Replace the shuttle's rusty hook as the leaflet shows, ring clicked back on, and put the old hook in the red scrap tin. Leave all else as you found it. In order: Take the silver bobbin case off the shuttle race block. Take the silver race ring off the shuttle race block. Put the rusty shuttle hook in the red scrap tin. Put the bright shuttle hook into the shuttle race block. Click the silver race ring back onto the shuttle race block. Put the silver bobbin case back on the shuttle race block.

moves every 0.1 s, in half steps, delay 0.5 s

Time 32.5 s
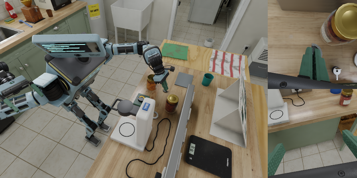C547 R379644358570554453452487413110e302678364 L552690426540588474445501417003e515664512

L433508482
L460518490
L485524496
L497516500
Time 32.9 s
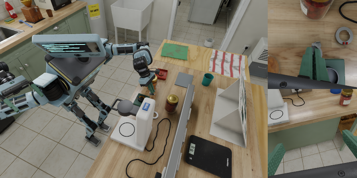C547 R379644358570554453452487413110e302678364 L527690419540588474445501417003e514663507

L500506500
hold
hold
L500502500503500510500
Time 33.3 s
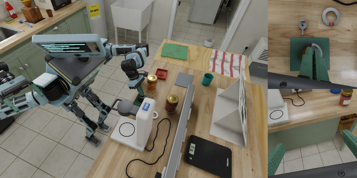C547 R379644358570554453452487413110e302678364 L512692415540588475445501417003e513663501

L502504501505500516500
L502506501506500515500
L500508500504500511500
L501506498
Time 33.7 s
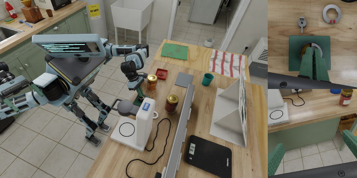C547 R379644358570554453452487413110e302678364 L512694415540588475445501417003e513664501

L504504498500500500500
L504504498498500493500
L500504500496500489500
L499506502495500486500
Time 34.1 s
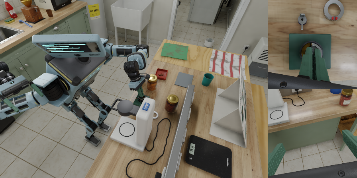C547 R379644358570554453452487413110e302678364 L512695415532592477445499417003e513665500

L499508502496500489500
L497510500496500492500
L498508499
L500504500
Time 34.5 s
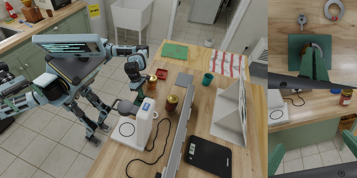C547 R379644358570554453452487413110e302678364 L512696415531592478445499417003e513666500

L500502500
hold
hold
L500502500500500500513
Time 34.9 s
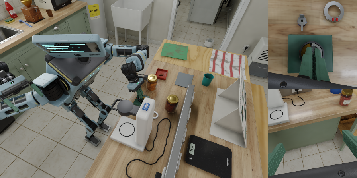C547 R379644358570554453452487413110e302678364 L512698415539588474445500417003e513666501

hold
L500500500
hold
L500488500
L501466498
L513458483500500500540e491470483
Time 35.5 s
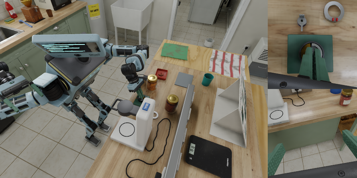C547 R379644358570554453452487413110e302678364 L512699415539588474445500417008e513667501

L534466456502498501540
L551480433503496502540
L561492421503496502537
L561506421500496503500
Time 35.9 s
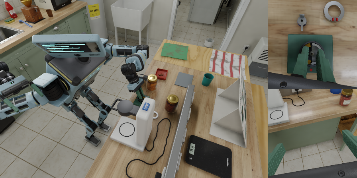C547 R379644358570554453452487413110e302678364 L512698415539588474445500417016e513666501

L557518425500496503500
L544534443
L527550465500498500500
L514552485
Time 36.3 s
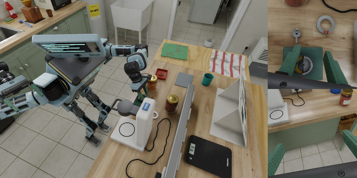C547 R378644358570554453452487413110e302678364 L517691409539589475445501416044e510661493

L505542496
L500526500
hold
L500502500
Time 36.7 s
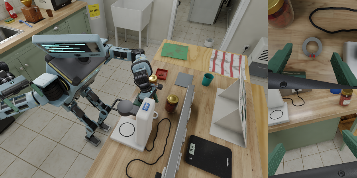C547 R379644358570554453452487413110e302678364 L530694391537591478448501415074e504662478

hold
hold
L500518500
L501536498500500500496
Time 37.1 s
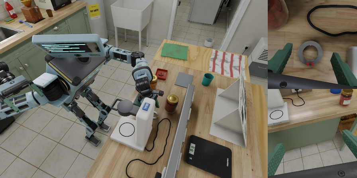C547 R379644358570554453452487413110e302678364 L532703390537590478449501414074e504667477

L503538500
L500528500
L500522500
L500514500
L500506500
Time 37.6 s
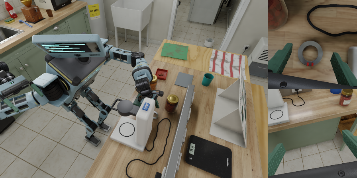C547 R379644358570554453452487413110e302678364 L532705390537590478449501414074e504668477

hold
hold
L500500500500500500460
L500500500500500500460
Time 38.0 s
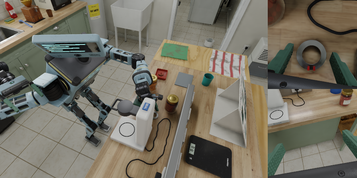C547 R379644358570554453452487413110e302678364 L532711390537590478449501414070e505672478

L500500500500500500460
L500500500500500500490
L500494500500500500490
L500482500500500500490
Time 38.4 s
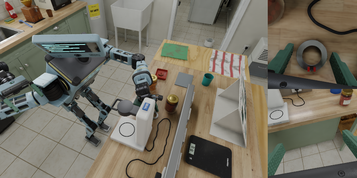C547 R379644358570554453452487413110e302678364 L532712390537590478449501414070e505672478

L500472500
L500466500
L500472500
L500486500
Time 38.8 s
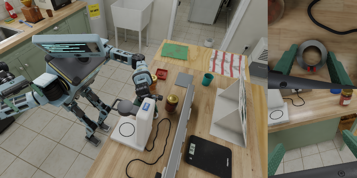C547 R379644358570554453452487413110e302678364 L532712390537590478449501414056e505672478

hold
L500500500
hold
L500488500
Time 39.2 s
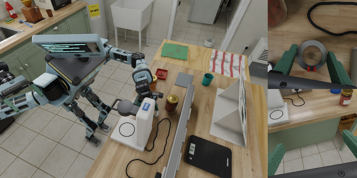C547 R379644358570554453452487413110e302678364 L532707390537590478449501414055e504669477

L500466500
L493446510
L481434525
L466440544
L450466565
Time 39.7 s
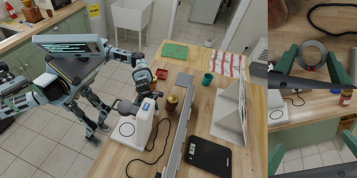C547 R379644358570554453452487413110e302678364 L532705390537590478449501414055e504668477

L443490577
L442500579
L448510568
L458520551
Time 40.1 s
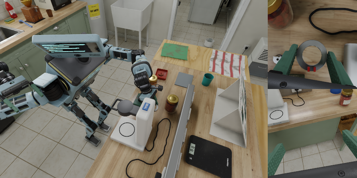C547 R379644358570554453452488413110e302678364 L530695392537590478449500414055e504663479

L474528533502498501500
L488530516
L496524505
hold
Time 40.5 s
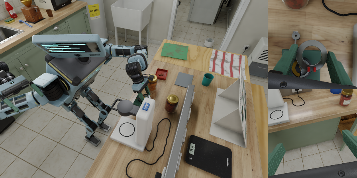C547 R379644358570554453452487413110e302678364 L517690409538590478449500414055e510662493

hold
hold
L498502499495500494500e501494508
L496504499491502486500
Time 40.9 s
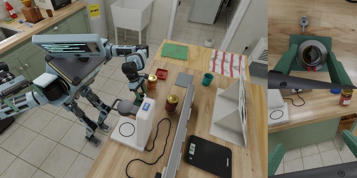C547 R379644358570554453452487413110e302678364 L512696415538590479449501414055e512664499

L496506502491502486500
L499506502495500491500
L503506500
L504506498
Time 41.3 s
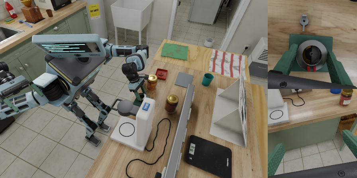C547 R379644358570554453452487413110e302678364 L512696415538590478449501414055e513665499

L504506498504500505500
L501504498505500509500
L500506497507500513500
L498508499507500513500
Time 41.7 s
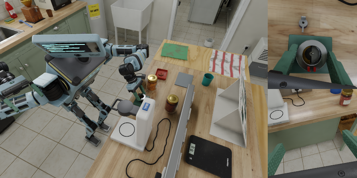C547 R379644358570554453452487413110e302678364 L512698415546585473449500414055e513665501

hold
hold
hold
L500506500
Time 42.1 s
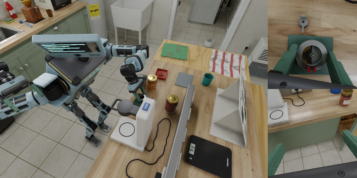C547 R379644358570554453452487413110e302678364 L513699415542588476449501414055e513666500

L500512500
L500518500502500501500
L500524500
L500528500
L500530500
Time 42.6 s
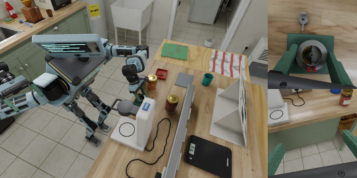C547 R379644358570554453452487413110e302678364 L512700415538590478449501414055e513666499

L500520500
L500510500
L500504500
L500500500
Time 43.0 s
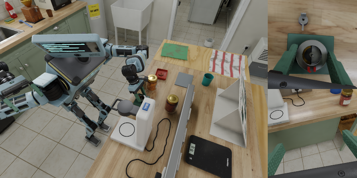C547 R378644359570554453452487413110e302678364 L512700415539589478449501414056e513666499

hold
hold
L500500500500500500514
hold
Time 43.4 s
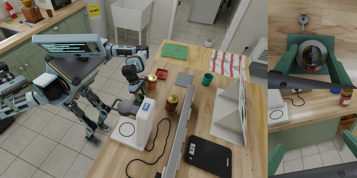C547 R378644358570554453452487413110e302678364 L512700415538590478449501414056e513667499

hold
hold
L500488500
L500468500
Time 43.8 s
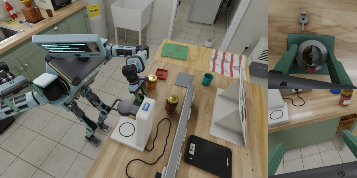C547 R379644358570554453452487413110e302678364 L512700415537590478449501414056e513667499

L518456496500496500463
L548456494500490500500
L573472490500486500500
L585492487500484500500
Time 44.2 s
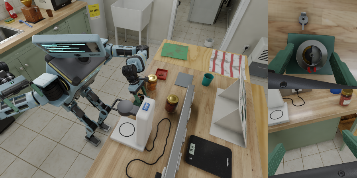C547 R379644358570554453452487413110e302678364 L512700415537590478449501414069e513667499

L577514488500486500500
L556534493501488498500
L534540496
L515534497498498499500
